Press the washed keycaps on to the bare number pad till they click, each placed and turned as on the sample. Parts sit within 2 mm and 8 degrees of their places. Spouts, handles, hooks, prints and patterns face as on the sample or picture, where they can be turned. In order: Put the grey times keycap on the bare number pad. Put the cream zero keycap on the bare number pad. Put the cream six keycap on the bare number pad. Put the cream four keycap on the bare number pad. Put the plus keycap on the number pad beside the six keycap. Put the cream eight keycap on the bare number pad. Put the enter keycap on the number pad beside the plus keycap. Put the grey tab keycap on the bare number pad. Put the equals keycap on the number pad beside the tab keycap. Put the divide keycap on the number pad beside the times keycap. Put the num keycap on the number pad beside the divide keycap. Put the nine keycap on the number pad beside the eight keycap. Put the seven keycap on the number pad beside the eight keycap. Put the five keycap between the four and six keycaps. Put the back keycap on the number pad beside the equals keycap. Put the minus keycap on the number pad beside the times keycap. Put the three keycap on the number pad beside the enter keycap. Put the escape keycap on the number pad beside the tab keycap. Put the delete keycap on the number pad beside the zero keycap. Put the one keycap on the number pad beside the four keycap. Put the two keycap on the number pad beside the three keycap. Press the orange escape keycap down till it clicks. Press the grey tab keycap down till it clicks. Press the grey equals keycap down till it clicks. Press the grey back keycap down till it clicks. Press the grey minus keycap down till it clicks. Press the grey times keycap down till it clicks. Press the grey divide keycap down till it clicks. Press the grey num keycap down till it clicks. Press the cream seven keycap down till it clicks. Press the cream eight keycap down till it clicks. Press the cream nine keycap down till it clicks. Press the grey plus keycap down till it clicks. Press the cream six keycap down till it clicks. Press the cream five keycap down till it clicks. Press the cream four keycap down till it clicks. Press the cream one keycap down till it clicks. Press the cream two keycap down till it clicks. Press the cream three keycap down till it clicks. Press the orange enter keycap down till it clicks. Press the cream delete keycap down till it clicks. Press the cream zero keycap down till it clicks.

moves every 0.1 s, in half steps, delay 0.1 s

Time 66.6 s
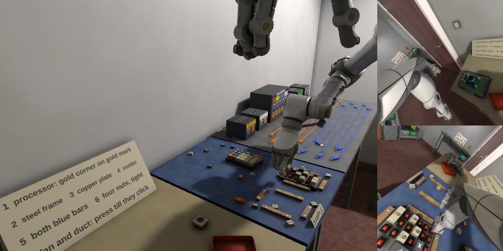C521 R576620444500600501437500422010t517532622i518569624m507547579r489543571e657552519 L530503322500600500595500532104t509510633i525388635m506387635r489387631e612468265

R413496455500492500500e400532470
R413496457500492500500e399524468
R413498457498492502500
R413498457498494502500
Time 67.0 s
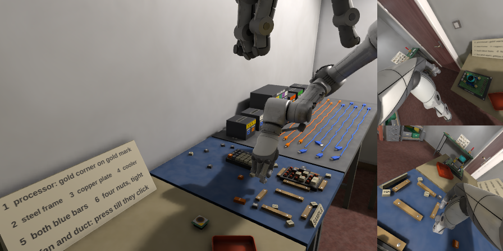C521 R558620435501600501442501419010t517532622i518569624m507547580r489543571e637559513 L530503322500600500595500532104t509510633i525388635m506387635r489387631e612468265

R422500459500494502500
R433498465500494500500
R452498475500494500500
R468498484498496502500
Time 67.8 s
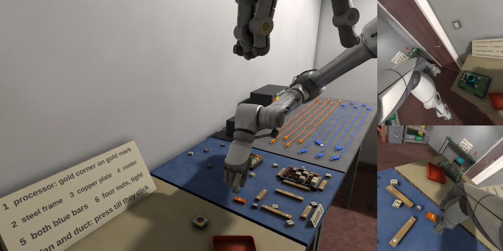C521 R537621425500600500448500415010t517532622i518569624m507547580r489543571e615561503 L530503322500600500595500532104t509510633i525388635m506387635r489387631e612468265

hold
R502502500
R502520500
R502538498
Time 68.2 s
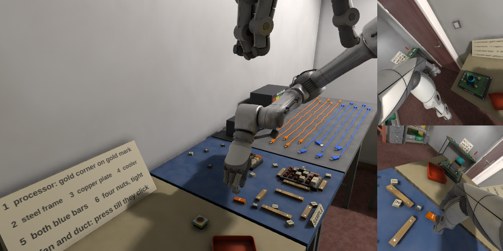C521 R536622425500600500448500415010t517532622i518569624m507547580r489543571e615561503 L530503322500600500595500532104t509510633i525388635m506387635r489387631e612468265

R502544498
R502538498
R504528499
R502516500
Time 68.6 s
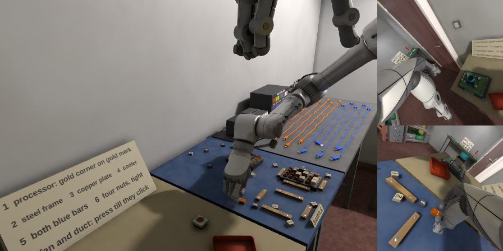C521 R536630424501600500448500415010t517532622i518569624m507547580r489543571e616564500 L530503322500600500595500532104t509510633i525388635m506387635r489387631e612468265

R502506500
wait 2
Rt500501500i500498500
Rt501504500i501495500
hold
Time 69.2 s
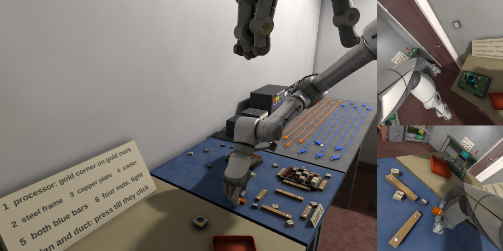C521 R536632424500600500448500415010t517532622i518569624m507547580r489543571e616565499 L530503322500600500595500532104t509510633i525388635m506387635r489387631e612468265

Rt501504500i501495500
Rt500501500i500498500
Rt500502499i500497498m500500499r500500499
R502496500t500503499i500497498m500500497r500500497
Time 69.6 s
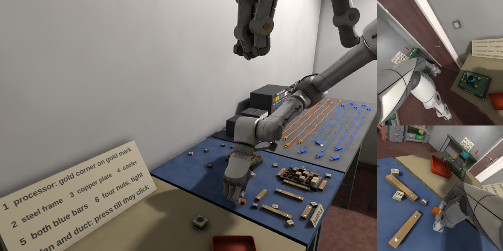C521 R536632424500600500448500415004t517535622i519565624m507547580r489543571e616565499 L530503322500600500595500532104t509510633i525388635m506387635r489387631e612468265

R502488500t500504499i500496498m500500496
R504476499i500497499r500500497
R513464501500492500500m500500497r500500497
R524456507498480500500m500500497r500501497
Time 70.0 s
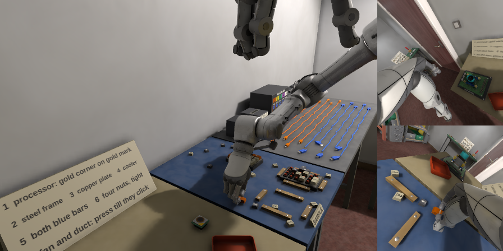C521 R536630425500600500447500415004t517536622i519564623m507547577r489543568e616564500 L530503322500600500595500532104t509510633i525388635m506387635r489387631e612468265

R546456515498470500500t500503499
R568464523500464500500e506444550
R586476529500460500500e515442550
R597484533500458498500e521438551
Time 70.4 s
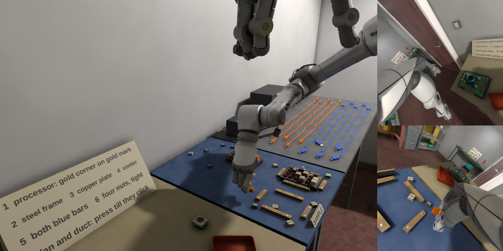C521 R545622428500600500464500407004t517536622i519564623m507547574r489544565e616555509 L530503322500600500595500532104t509510633i525388635m506387635r489387631e612468265

R601490534500456498500t500503499m500501499
R603496534500456498500
R603500534500458498500
R603500536500458498500
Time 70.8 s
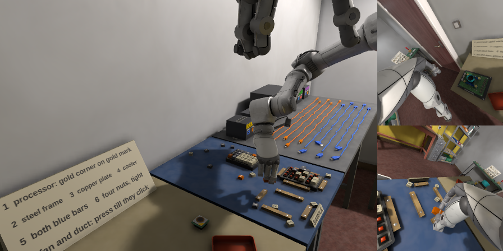C521 R564620435499600500494500400004t517536622i519564623m507548573r489544565e622542519 L531503322500600500595500532104t509510633i525388635m506387635r489387631e612468265

R603498536500458498500
R603498536500458498500
R601502534500458498500
R601506534502458498500
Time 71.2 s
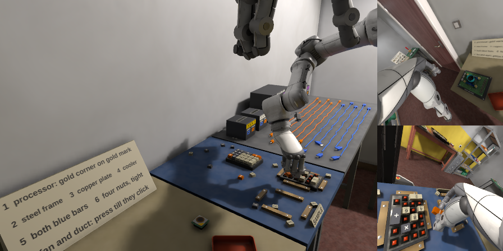C521 R585620442499600500523500403004t517536622i519564623m507548573r489544565e626530526 L530503322500600500595500532104t509510633i525388635m506387635r489387631e612468265

R592508532502458500500
R581508528500458500500
R561508520500458498500
R541508512502456498500
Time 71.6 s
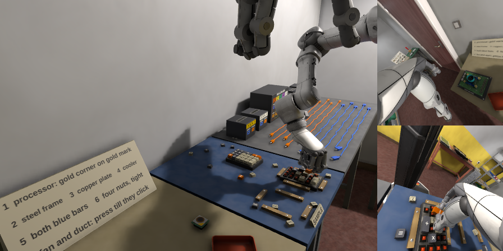C521 R603621449499600500551500414004t517536622i519564623m507548573r489544565e629522528 L531503322500600500595500532104t509510633i525388635m506387635r489387631e612468265

R520504506502446500500
R508500500500432500500
R502498498500420498500
R502498498502412500500
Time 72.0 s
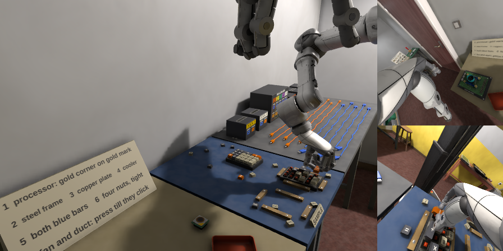C521 R609623451499600499579500439004t517536622i519564623m507548573r489544565e624525526 L530503322500600500595500532104t509510633i525388635m506387635r489387631e612468265

R500498498502410500500
R502498498502410500500t499503499r500501499e451554459
R502498498502410500500t499503499
R502500498502410500500t499503499
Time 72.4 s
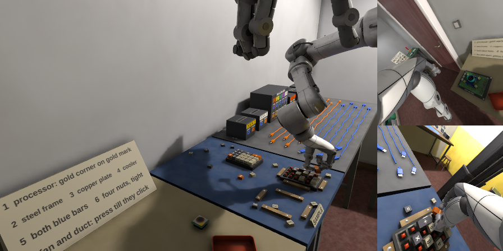C521 R609623451500600499600500497004t517536622i519564623m507548573r489545565e614534519 L530503322500600500595500532104t509510633i525388635m506387635r489387631e612468265

R500500498502410502500t499503499
R502498498502414502500t499503499
R502498498502430502500t499503499e461518467
R502498498502450502500t499503499
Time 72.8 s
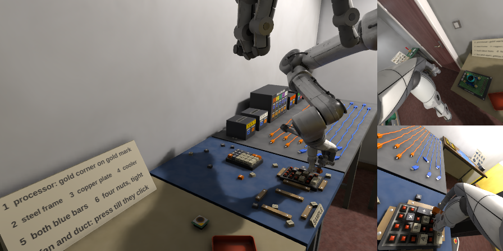C521 R609623451500600499582500557004t517536622i519564623m507548573r489545564e606542512 L530503322500600500595500532104t509510633i525388635m506387635r489387631e612468265

R502498498500474500500t499503499e476500484
R504498497500490500500t499503499
Rt499503499
Rt499503499
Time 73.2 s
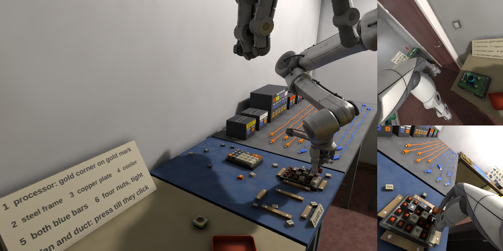C521 R609623451500600500566500575004t517536622i519564623m507548573r489545564e602543509 L530503322500600500595500532104t509510633i525388635m506387635r489387631e612468265

R502500500t499503499
R502504502t499503499
R502510502502502500500t499503499
R502512502t499503499
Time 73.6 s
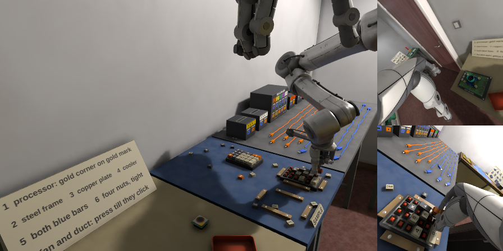C521 R609623451500600500566500575004t517536622i519564623m507548573r489545564e602543509 L530503322500600500595500532104t509510633i525388635m506387635r489387631e612468265

R502512500t499503499i500498499
R502510500t500501500i500499500
Rt500499500i500501500
hold
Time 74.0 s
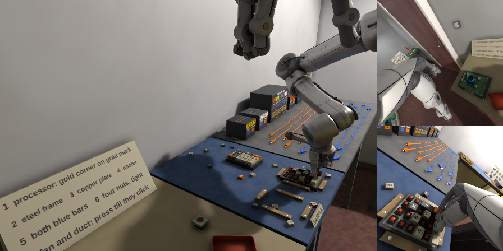C521 R608626451500600501567499574004t517536622i519565624m507548573r489545564e602544508 L530503322500600500595500532104t509510633i525388635m506387635r489387631e612468265

Rt500499500i500501500
Rt500499500i500501500
Rt500497500i500503500
hold
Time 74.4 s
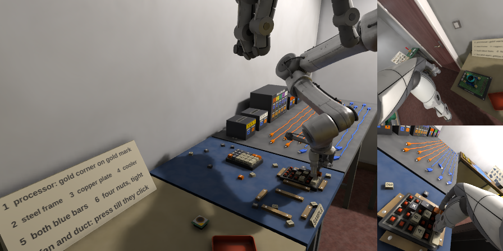C521 R608626451500600501567499574006t517534622i518566624m507548573r489545564e602545508 L530503322500600500595500532104t509510633i525388635m506387635r489387631e612468265

Rm500500502r500499502
hold
R502488498498500500500
R502478498t500498500i500502500
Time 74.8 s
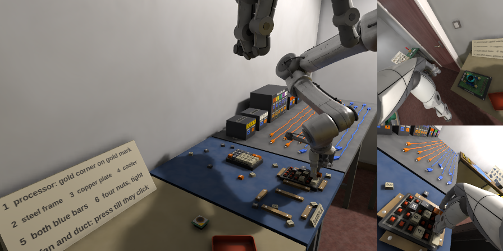C521 R609626451500600501567499574010t517532622i518569624m507548574r489544566e602545508 L530503322500600500595500532104t509510633i525388635m506387635r489387631e612468265

R492474493i499503500m500499503r500500502
R481480488500502502500m500499504r500499504e471484490
R458484474500504502500t500499500m500500504e452482475
R437488464500506500500r500500503e441486463
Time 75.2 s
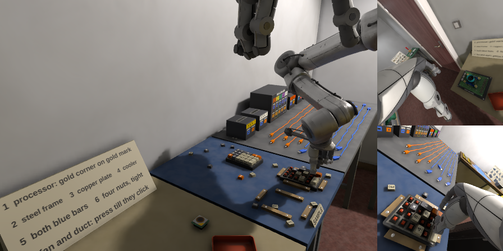C521 R607622450500600499567501574012t516531622i518571624m507547577r489544568e600542508 L531503322500600500595500532104t509510633i525388635m506387635r489387631e612468265

R421490453e429482452
R411492447500504500500m499500501r500500501e429488443
R407494444500506500500e430486437
R407498444500506500500m500500501e434486436
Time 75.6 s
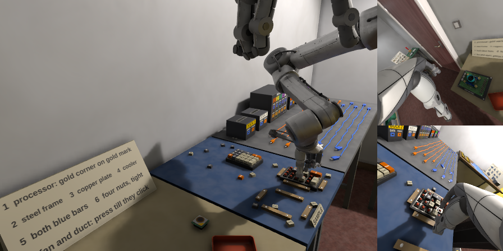C521 R591620441500600500570500572013t516530622i518572624m507547579r489544571e586538499 L530503322500600500595500532104t509510633i525388635m506387635r489387631e612468265

R405496444500504500500e441490435
R407498446500504500500e443488432
R407498446500504502500e442480428
R407498446498504502500
